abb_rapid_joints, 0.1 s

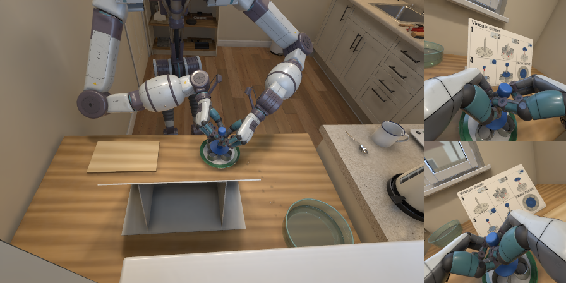R joints 44 27 -79 127 -25 -96 144, 517 74 111, 60 52 -60, 66 -76 -1, 0, tips 24 46 152, 25 66 154, 9 56 79. L joints 33 55 -46 117 75 -34 32, 521 80 81, -24 -69 -69, -95 32 0, 1, tips 23 -41 153, 25 -69 155, 9 -56 78. Torso joints 539. Base. Camera 1060 -165 761, -61 23 -76, 28 96 6
T_ROB_R: MoveAbsJ [43.9,27.1,-78.7,126.9,-25.5,-96.2,143.7], vmax, fine, tool0;
T_ROB_R: g_MoveTo 0.0;
T_ROB_R: Set_thumb [24.3,45.8,152.4];
T_ROB_R: Set_index [25.5,65.8,153.9];
T_ROB_R: Set_middle [8.9,55.8,78.5];
T_ROB_L: MoveAbsJ [33.2,55.1,-46.1,116.7,74.6,-33.8,32.0], vmax, fine, tool0;
T_ROB_L: g_MoveTo 1.2;
T_ROB_L: Set_thumb [22.6,-40.9,152.9];
T_ROB_L: Set_index [25.4,-69.1,154.6];
T_ROB_L: Set_middle [8.8,-55.8,78.2];
Set_torso [538.6];
Set_base [0.0,0.0,0.0];

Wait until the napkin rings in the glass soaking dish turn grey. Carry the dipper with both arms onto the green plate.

T_ROB_R: MoveAbsJ [44.0,27.0,-78.6,127.3,-25.5,-96.7,143.3], vmax, fine, tool0;
T_ROB_R: Set_thumb [25.8,60.7,147.4];
T_ROB_R: Set_index [27.3,53.2,149.1];
T_ROB_R: Set_middle [8.9,55.9,78.5];
T_ROB_L: MoveAbsJ [33.2,55.2,-46.0,117.1,74.0,-33.9,32.6], vmax, fine, tool0;
T_ROB_L: g_MoveTo 0.0;
T_ROB_L: Set_thumb [24.5,-57.5,147.8];
T_ROB_L: Set_index [27.6,-53.3,148.6];
T_ROB_L: Set_middle [8.8,-55.8,78.1];
Set_base [0.1,0.0,0.0];
